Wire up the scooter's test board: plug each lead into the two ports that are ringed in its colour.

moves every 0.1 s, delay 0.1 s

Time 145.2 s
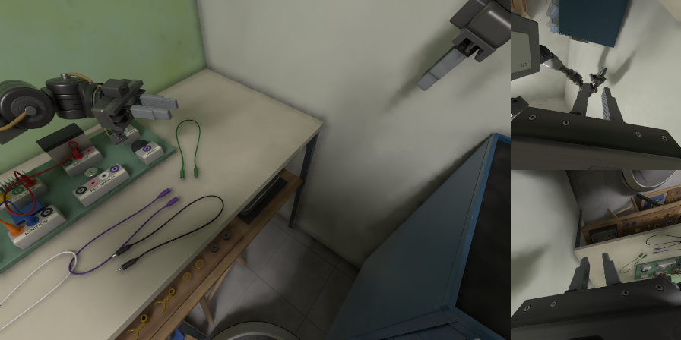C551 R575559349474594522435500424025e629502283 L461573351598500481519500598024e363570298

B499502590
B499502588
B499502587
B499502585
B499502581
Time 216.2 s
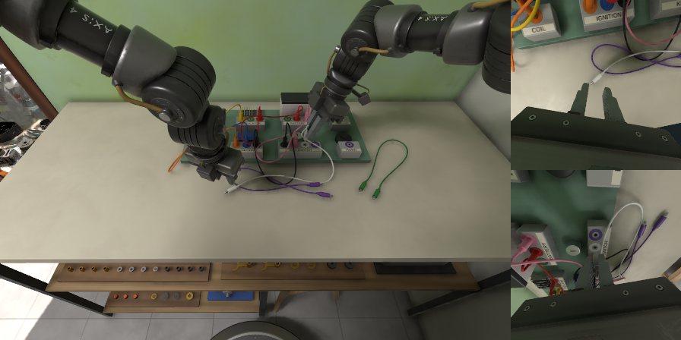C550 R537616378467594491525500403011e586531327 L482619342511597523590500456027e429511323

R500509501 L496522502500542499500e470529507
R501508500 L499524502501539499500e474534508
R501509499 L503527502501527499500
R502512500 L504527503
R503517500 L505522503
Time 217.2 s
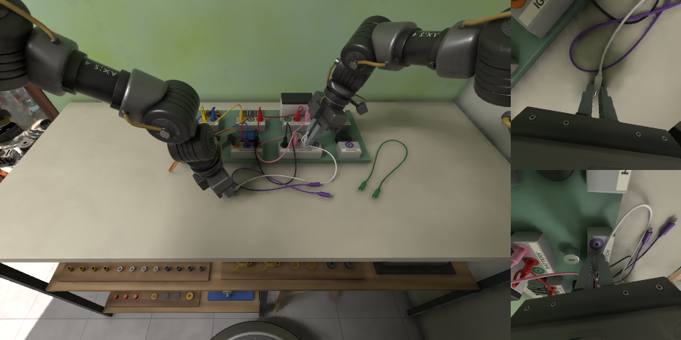C550 R538622379465593491526501403011e587537328 L483635345522596514552500415012e418531330

R499508500
R499504500
hold
hold
hold
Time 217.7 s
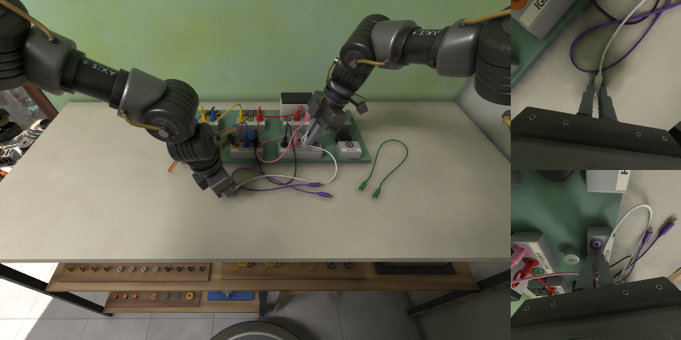C550 R538621378466594491526500403011e587536328 L483635344522596514552500415011e418530329

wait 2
R499502500500500499510 L500492501
R499500500500500499508 L500481501500500500500
L502462504501501497500
R500499500 L503449507502502491500
R503491500 L506444514506505480500
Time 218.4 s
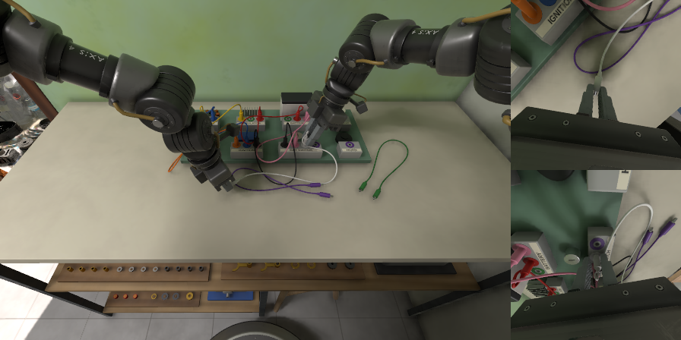C551 R538622378467594491526500403019e586536327 L483626345524596514552500415011e416526327

R506481501 L509448518509508469500e428509477
R510463503 L512454524513510460500e420533475
R510450502500502500518e505465489 L513458527515510456500e426551475
R500443495500510500500 L515462529517510454500e440567479
R485446485500520500500 L516464528517509454500e460573485
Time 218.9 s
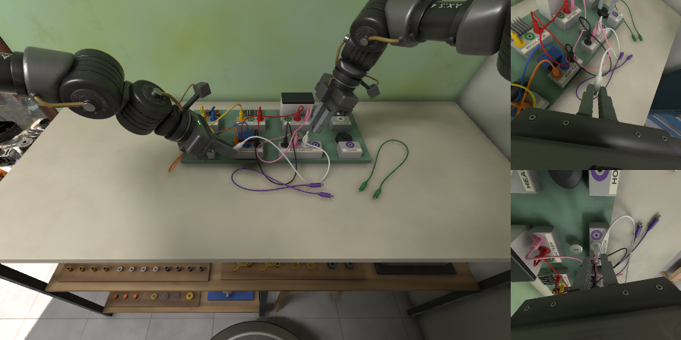C551 R542607379467594492524500403019e588528325 L489604354571567521537490408011e388531318

R471452478501527500500e514483491 L518467529518507454500e480577493
R464457476501530501500e516482487 L519470529519506454500e500579500
R460463476501531502500 L520474526518504458500e517576506
R458466478500531504500 L520480521515503463500e530568510
R458473480500528504500 L519486514510501474500e529549509
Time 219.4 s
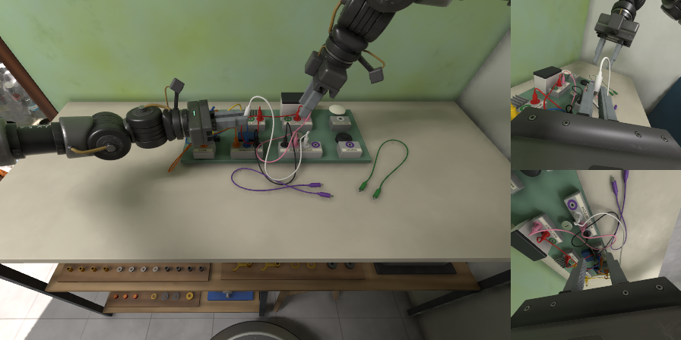C551 R527586369466594509480502402037e595516319 L497589367598499521521497402011e380564315

R461479485500524504500 L516493508506500485500e523531507
R468489492500517503500 L510496504
R477496497500510502500 L504499501501500498500
R487500500
L501501500
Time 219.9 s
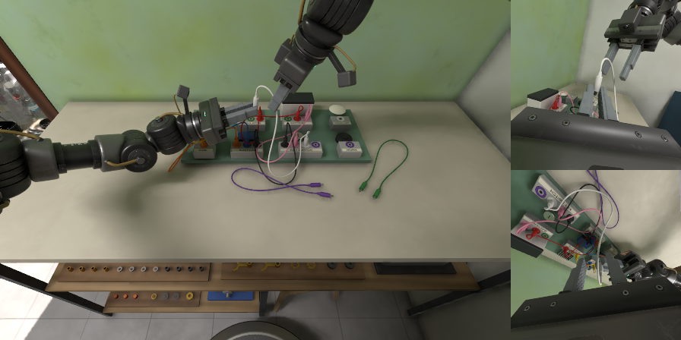C551 R512579364466592519452501412037e589513319 L502586370596479519520500402011e389577318

hold
hold
hold
hold
R498501505499492500492
R496502510499482499500
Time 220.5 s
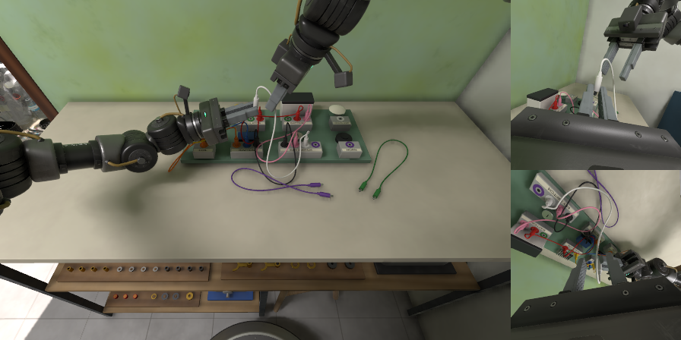C551 R511579365466592519452501412037e588513319 L502586370596479519520500402011e389577318

R493503513499469498500
R490503512500460499500
R485504509500457501500
R482505505501462502500
R483506501501475502500
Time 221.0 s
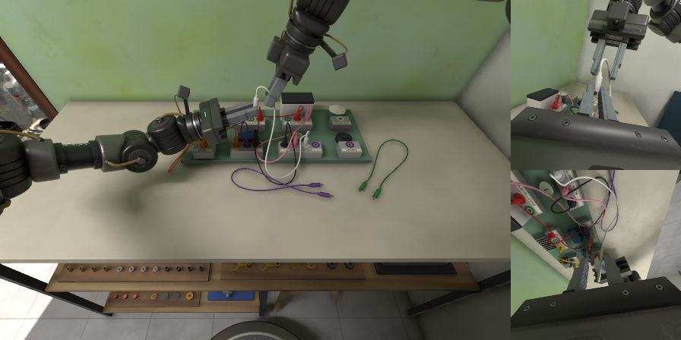C551 R508581369462592500498500400029e578513322 L502586370596479519520500402011e389577318

R486505499501488501496
R492503499
R497502499
R500501500500501500500
R500500500500501500475
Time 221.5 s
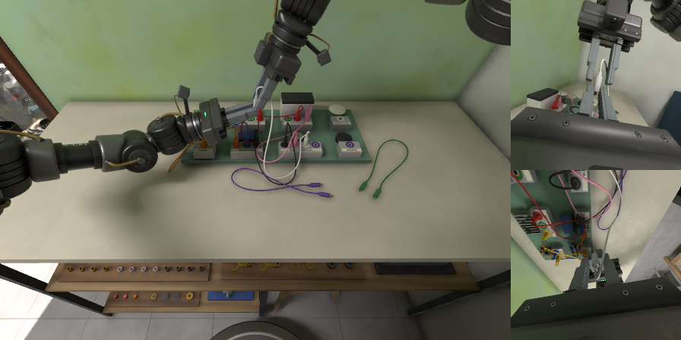C551 R502583370461592492520500402025e569514323 L502586370596479519520500402011e389577318

hold
hold
hold
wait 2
L500500501500500500514
hold
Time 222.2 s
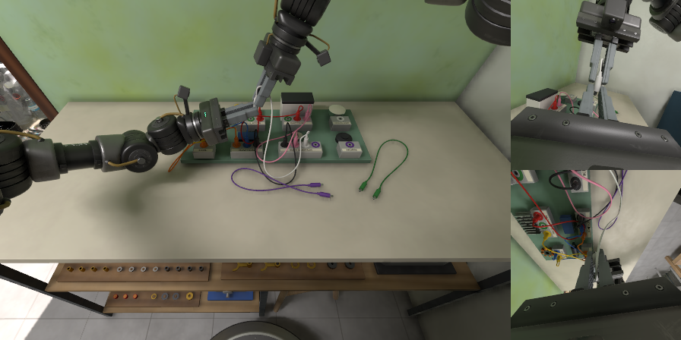C551 R502583370461592493519501402011e569515323 L502586370596479519519500402011e389577318

hold
hold
R505500501 L498500499
R512501504 L495501498
R523504510499505499500e511498499 L488503497
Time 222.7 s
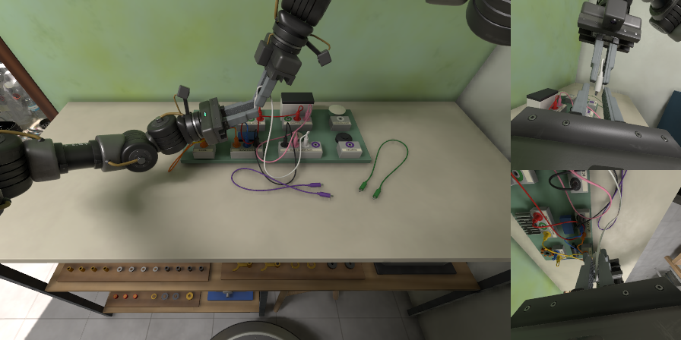C551 R503583370461592493519500402011e570515323 L502586370596479519519500402025e389577318

R534507517498515496500 L480505495
R542509522497526493500 L472504494
R545510525497534492500 L468502493
R545511525497537492500 L469495492
R545512525498538492500 L472488491
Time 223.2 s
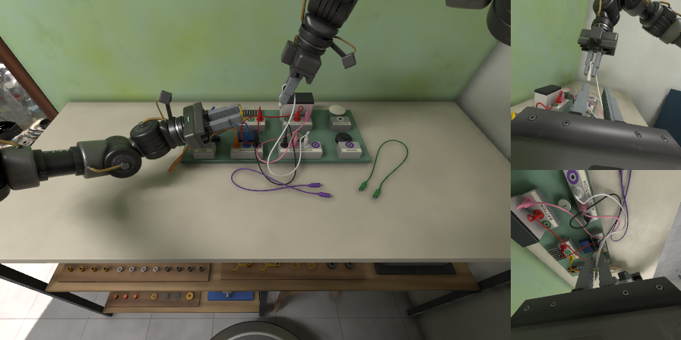C551 R520587379467595501486496401011e576516323 L491588368596479519519500402025e382577314

R545513525499539493500 L474481490500500500500
R544514526500539495500 L475479488
R543515526501539496500 L475479486
R543516526502539497500 L476479485
R543516526503540498500e512513502 L476480485
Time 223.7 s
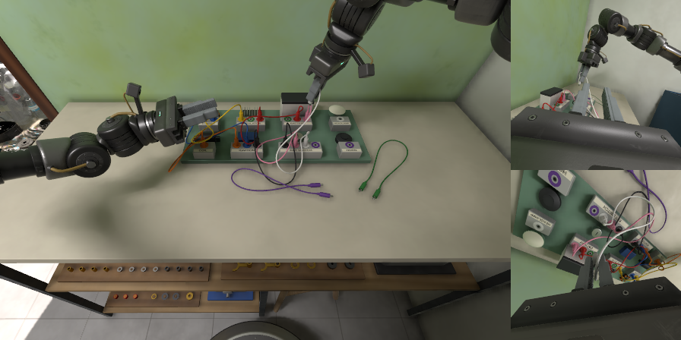C551 R540593391482597516430498429011e582521324 L479579362596479519520500402025e370572306

R542517525504539500500e513514502 L475481484
R542519525505538501500e513516502 L475483483
R542523526506537501500 L474485481
R540525525506532501500 L476490482
R537529523505524501500 L478497484
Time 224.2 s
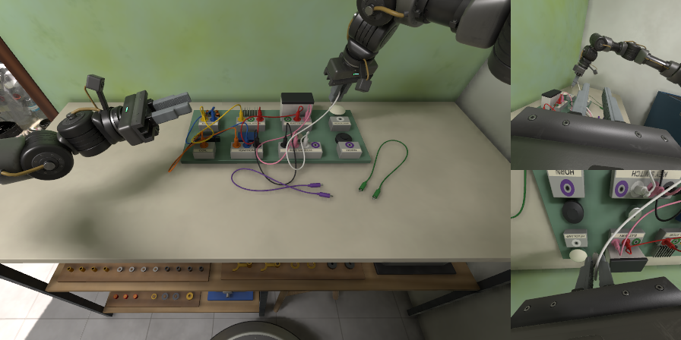C551 R560602402496595530401501483011e587529326 L467571355596479519520500402025e360566296

R528528517504514501500 L484504488
R517524511 L491507493
R508516505501502500500 L497507497
hold
hold
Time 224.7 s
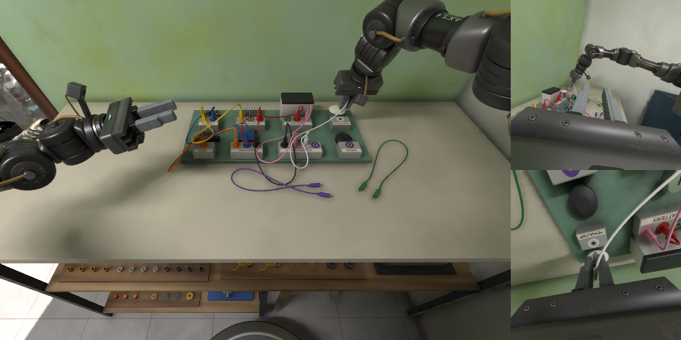C551 R570613408501594534400500501011e589538327 L461573351596479519519500402025e355565289

hold
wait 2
R500506498
R500511496
R500514496
R501511498
